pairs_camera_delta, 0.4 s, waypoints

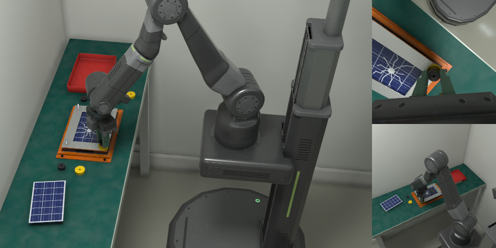R -268 55 1873, -4 74 67, 61 55 -57, 23. Base. Camera 1376, 4 -74 -68

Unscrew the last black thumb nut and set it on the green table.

position x=+0 y=+0 z=+0 rotation rx=+0.5 ry=-8.8 rz=-8.2 grip=-7
